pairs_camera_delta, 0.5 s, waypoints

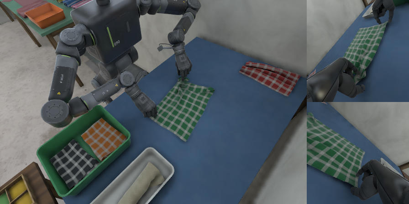R -11 59 864, 16 64 75, 73 44 -52, 22, tips 15 20 125, 15 70 128, 7 43 72, -10 40 63, -21 39 56. L 164 -151 999, 12 61 79, -31 -73 61, 21, tips 15 -21 125, 16 -71 127, 7 -43 72, -10 -41 62, -22 -39 56. Base. Camera 740, -12 -61 -79

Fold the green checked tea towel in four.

R: position x=-5 y=-13 z=-16 rotation rx=+2.3 ry=-2.1 rz=+1.2 grip=+14 thumb thumb_x=+0 thumb_y=-7 thumb_z=+0 index index_x=+0 index_y=+11 index_z=-2 middle middle_x=+0 middle_y=+1 middle_z=+3 ring ring_x=+0 ring_y=-1 ring_z=+3 little little_x=+0 little_y=+1 little_z=+3 | L: position x=+2 y=-18 z=-12 rotation rx=-0.1 ry=-0.5 rz=-0.6 grip=+13 thumb thumb_x=+0 thumb_y=+8 thumb_z=-1 index index_x=-1 index_y=-10 index_z=-2 middle middle_x=+0 middle_y=+0 middle_z=+2 ring ring_x=+0 ring_y=+0 ring_z=+4 little little_x=+0 little_y=+0 little_z=+3 | base forward=+0 left=+0 turn_left=+0.0
